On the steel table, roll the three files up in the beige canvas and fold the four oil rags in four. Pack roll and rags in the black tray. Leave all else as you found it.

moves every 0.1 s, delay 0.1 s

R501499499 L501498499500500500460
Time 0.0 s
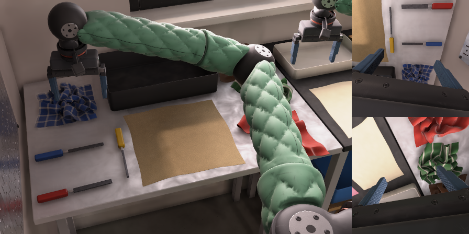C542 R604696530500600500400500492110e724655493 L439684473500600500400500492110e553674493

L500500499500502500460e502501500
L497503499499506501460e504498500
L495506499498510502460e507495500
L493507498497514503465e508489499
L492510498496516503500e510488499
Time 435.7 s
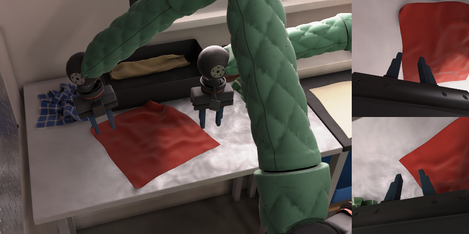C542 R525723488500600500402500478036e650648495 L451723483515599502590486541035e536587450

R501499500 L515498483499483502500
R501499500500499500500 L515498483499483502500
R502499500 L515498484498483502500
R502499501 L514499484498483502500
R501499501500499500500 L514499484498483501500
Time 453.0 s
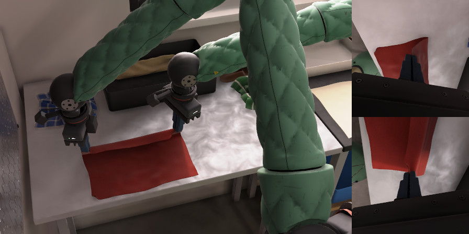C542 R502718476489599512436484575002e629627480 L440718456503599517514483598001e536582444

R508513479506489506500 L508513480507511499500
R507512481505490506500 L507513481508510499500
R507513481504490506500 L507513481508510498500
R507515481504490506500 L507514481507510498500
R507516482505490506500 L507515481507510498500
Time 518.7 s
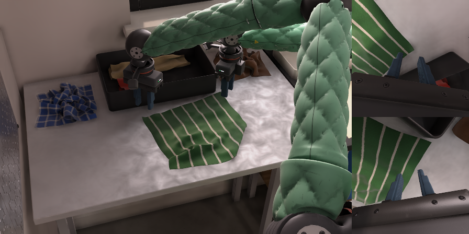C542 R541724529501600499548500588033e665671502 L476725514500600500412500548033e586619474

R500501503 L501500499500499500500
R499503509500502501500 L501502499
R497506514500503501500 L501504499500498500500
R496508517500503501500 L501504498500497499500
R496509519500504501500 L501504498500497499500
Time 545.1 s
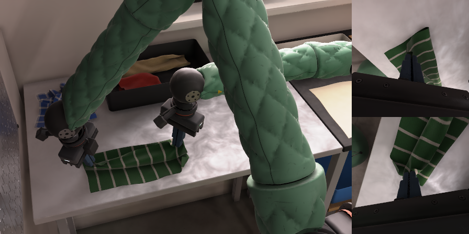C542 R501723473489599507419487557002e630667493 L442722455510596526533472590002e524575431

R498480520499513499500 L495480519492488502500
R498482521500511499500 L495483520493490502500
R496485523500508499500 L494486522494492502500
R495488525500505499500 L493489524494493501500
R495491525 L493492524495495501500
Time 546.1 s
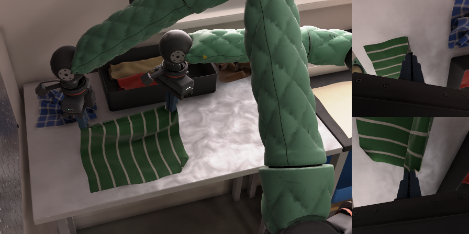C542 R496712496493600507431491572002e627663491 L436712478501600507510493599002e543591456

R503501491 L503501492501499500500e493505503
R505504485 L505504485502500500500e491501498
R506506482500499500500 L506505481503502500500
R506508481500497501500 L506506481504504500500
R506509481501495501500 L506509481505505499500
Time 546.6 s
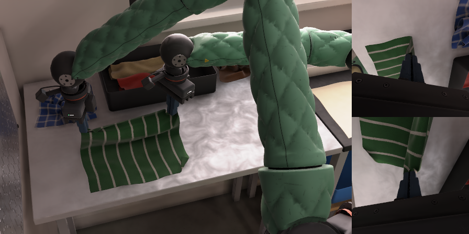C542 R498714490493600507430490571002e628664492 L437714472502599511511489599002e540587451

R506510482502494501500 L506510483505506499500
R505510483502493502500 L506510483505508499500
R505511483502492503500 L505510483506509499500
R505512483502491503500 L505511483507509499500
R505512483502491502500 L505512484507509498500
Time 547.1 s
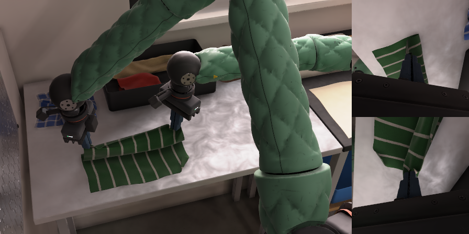C542 R500721481488599509422485561002e632667494 L440721463506598520524479595002e528579438

R505512484501491502500e502517503 L505512484506510498500
R504512486501492503500 L505511486506510498500
R503510489501493503500 L505509489506508498500
R503506491502494502500 L504506491505506498500
R503503493501496501500 L503503493503504499500
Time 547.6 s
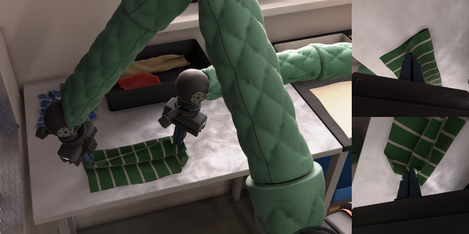C542 R501727474483598510415480549002e635672495 L442727456514595530538467587002e512576425

R502501496 L502501496
hold
hold
hold
hold
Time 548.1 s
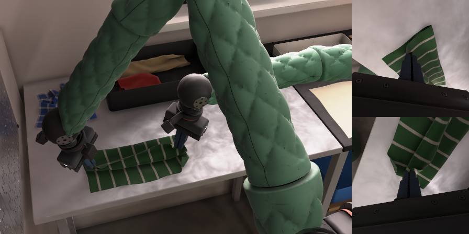C542 R502728473482598510414479547002e635672496 L442728455515594531540466585002e511575424

hold
R501500497501500501500 L501499498501501500500
R501503495501500502500 L502501496503502499500
R501505493501499503500 L502503494504502498500
R501506492502499503500 L502504494504502498500
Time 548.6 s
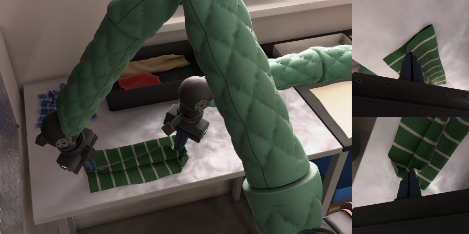C542 R502730471480597511414477546002e635673496 L442730454517593533541463583002e507575420

R502507492502500504500 L503505493505503498500
R503507492502500505500 L504506492506503498500
R504506493504500507500 L504506492506502497500
R505504493505500509500 L503505493505501497500e480510497
R506503494505500510500 L503503494504500498500e487511505
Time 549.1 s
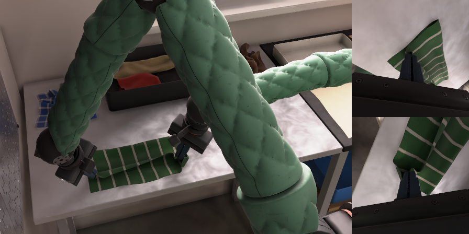C542 R503734467469594517417465544002e640675497 L443734450523588541542453578002e496576411

R506502495505500511500 L503502496504500498500e489511508
R506502496505500510500 L503502496504500498500e490511509
R505502496505500508500 L501502495503500499500e492511511
R504501496503500506500 L501501496502500499500e495510513
R503499497502500504500 L501500497e497509515
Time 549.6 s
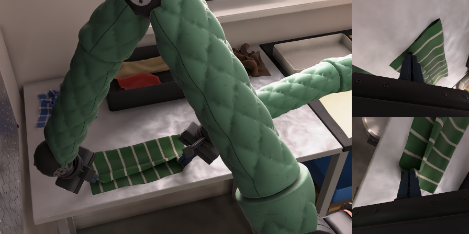C542 R505736465455586524424449541002e646678499 L444735448525585546541448575002e494579413

R502499498 Le497508512
R501499498501500501500
L501498499501500500500
hold
R501498499
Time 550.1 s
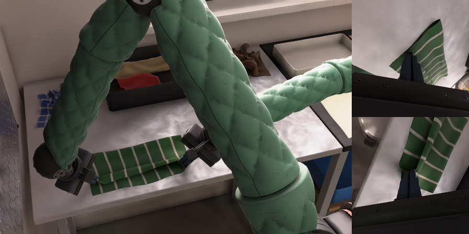C542 R505736465453585525425447540002e647679500 L444736448526585547540447574002e494579414

R501498500500500500516 L501498499500500500516
hold
hold
hold
hold
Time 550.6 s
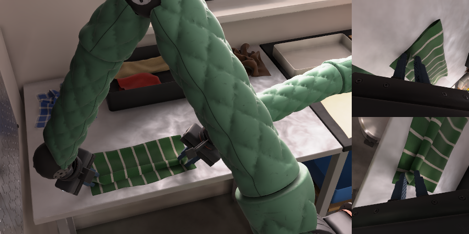C542 R505736465453585525425447540018e647679500 L444735448526585547540447574018e494579414

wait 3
R506498496 L500498495499500501500
R511497494 L498497491497500502500
R516496492 L495496487496500503500
R519495490499500500500 L494494483494500503500
R520492490498500498500 L494490482492500504500
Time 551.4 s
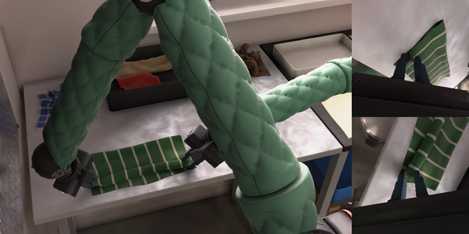C542 R510735463453585525425447540018e651678500 L442735444523587543542451577018e497578417

R518488491497501495500 L495486484491500505500
R516484494496501493500 L498484488491500505500
R514481496496500491500 L501484492492500505500
R513481501496499492500 L505483498493500504500
R514481505496500492500 L507481501493500504500
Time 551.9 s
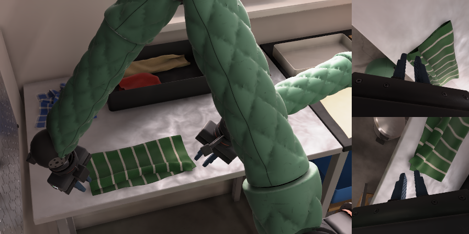C542 R518728460463591520420458543018e653671501 L440728438515594529545467583018e513577427

R514484509496500493500 L509483503494500503500
R513483510496500493500 L509485504495500503500
R513484510497500494500 L509486503496500502500
R513484510497500494500 L508486503496500502500
R512486509497500494500 L508488503497500502500
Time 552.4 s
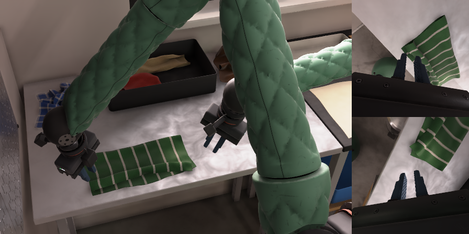C542 R525720465474596513416471546018e658666501 L445720440510598520546478586018e530576435

R510488508498500495500 L507489502497500501500
R508491506498500496500 L506491501498500501500
R506493504 L504494501499500501500
R503495501 L502496500
hold
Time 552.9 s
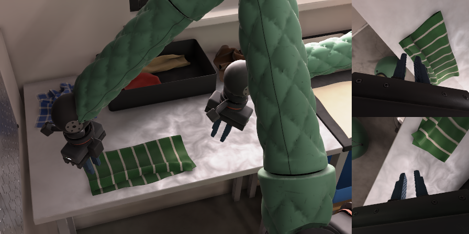C542 R529715469481598510414479547018e660663501 L447716442508598516547482587018e536577438

L501498499
hold
R502498500500500499515 L503498500499501500519
R505497504499502499500 L509498504499503501500
R507496508498503498500 L517499509498506502500
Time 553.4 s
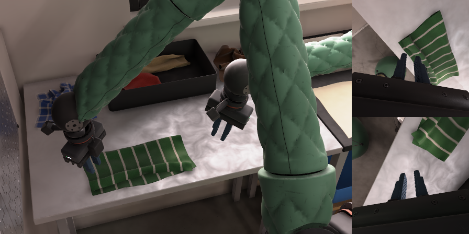C542 R529715469482598510414480547018e660663501 L448716442508599515548483586021e538577439

R511494514498505497500 L526499514497510503500
R513492518498506496500 L532499519496512503500
R514491519497507495500 L534499520496513503500
R513491519497507495500 L534500520496513503500
R514491520497507495500 L534500519496513503500
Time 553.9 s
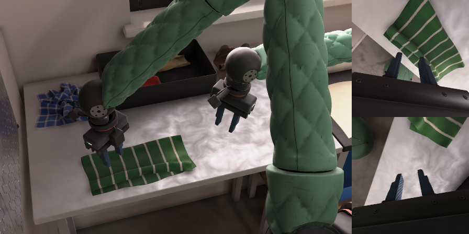C542 R535712478490599506418488557033e664661501 L463717451505600507565491576037e557579443

R515491523497508495500 L534500520496514504500
R518491527496511495500 L534502520497514503500e535510509
R521491532497513495500 L535505520497513502500e530510508
R521492533498515496500 L533508519497513501500
R520494533499517498500 L531511517497513501500e513505504
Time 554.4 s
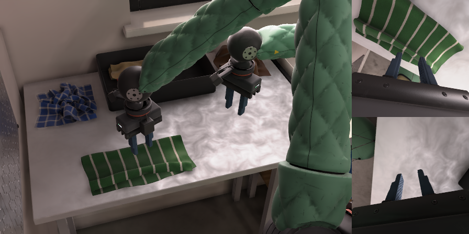C542 R544708493499600501430499572033e671659501 L481719462501600500582500558037e577582446

R519496533499518499500 L528513516498513500500e501499499
R518496531500517500500 L525512514499512500500e499500500
R518497531501517500500 L524511513499511500500e499502502
R519497532501518500500 L525512513498510499500e502506507
R519497532500517500500 L525514513499509499500e500508509
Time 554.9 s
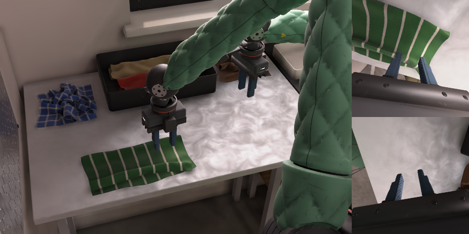C542 R554707511501600500457500590033e680658501 L495727471499600495593502538037e578580443

R518498531500517500500 L524517512499509500500e498508510
R517498528500516500500 L518516508e499510513
R514498523501513500500 L511513503500502500500e503515516
R511498517501510500500 L507510500e505515516
R508498511500507500500 L504505500e505514513
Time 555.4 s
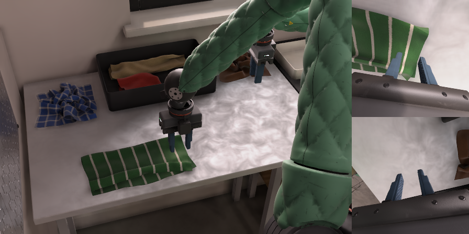C542 R562706526500600500484500599033e686658501 L504735475499600494596503528037e580583447

R504498506 L502501499e503510511
Le501508509
R501498499 L501499499
hold
hold
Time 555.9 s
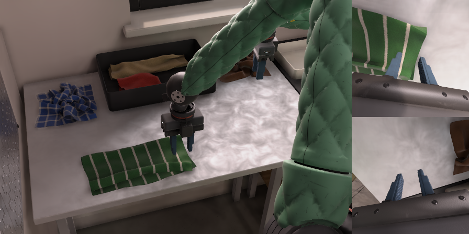C542 R564706528500600500489501599033e686658501 L504737476499600494596503528037e580584448

hold
L500501499
L499504499501499500500e499511511
L499504499e500511511
Le501509509
hold
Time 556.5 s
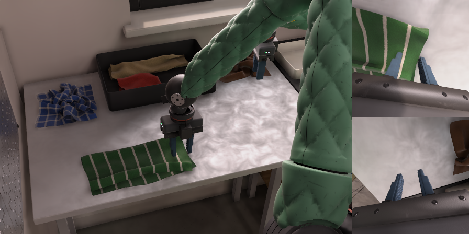C542 R564706528500600500488500599033e686658501 L504739476499600495596502529037e580585449

L501498499
hold
L501499500
L501501499
L501501499
L501502499
hold
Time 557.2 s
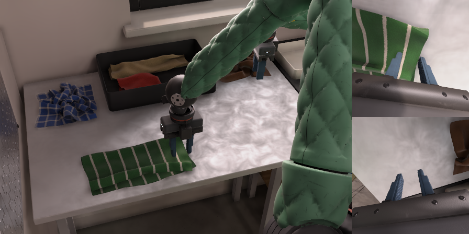C542 R564706528500600500488500599033e686658501 L504739476499600495596502529037e580586449

L501501499
hold
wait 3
L500501498500500500493
L499501498
L498501498500500500493
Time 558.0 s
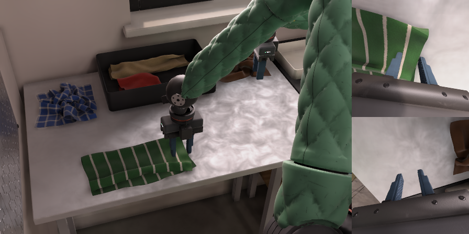C542 R564706528500600500488500599033e686658501 L503739476498600495596503529030e580586449

L498501498500500499493
L497501498
L497501498500500500493
L497501497
L498501497500500500493
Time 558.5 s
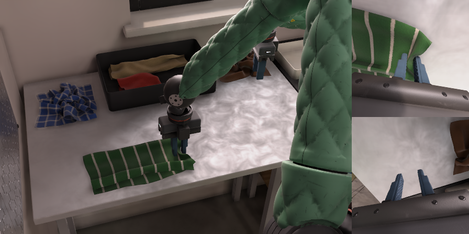C542 R564706528500600500488500599033e686658501 L502739475499600495596503529016e578586449

L498501498
L497501498500500500497
hold
hold
hold
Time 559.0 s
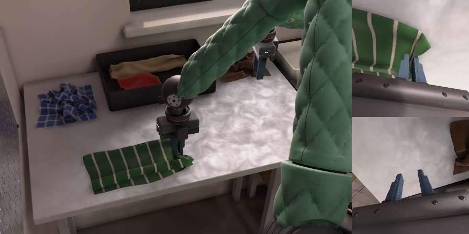C542 R564706528500600500488500599033e686658501 L501739475499600495596503529008e577586449

L500501498500500500497
hold
hold
hold
L498495497500500499500
L496489496
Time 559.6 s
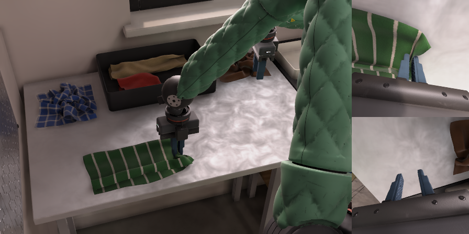C542 R564706528500600500488500599033e686658501 L501738475499600495596502529007e577585449

L492482495501500498500
L490477495502500499500
L487476494502500500500
L486477494502500500500
L485479494502500500500
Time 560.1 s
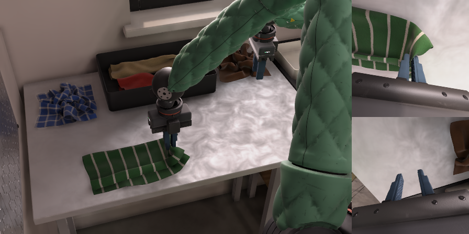C542 R564706528500600500488500599033e686658501 L495728472501600498596500529007e575579442

L484479494502500499500
L483481493502500497500
L482483492502500496500
L481485492502500495500
L481485492502500494500
